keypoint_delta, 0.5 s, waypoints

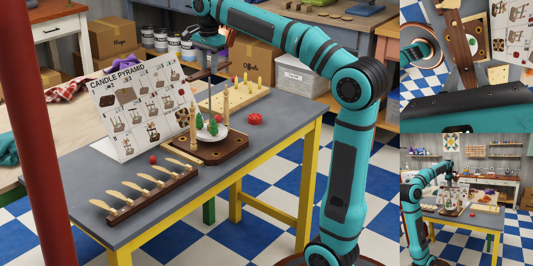R 14 603 1540, 0 100 0, -73 0 69, 35. Base. Camera 904, -1 48 88, 100 3 0

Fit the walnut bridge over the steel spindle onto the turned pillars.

R499524501476499522526500474 B500500500
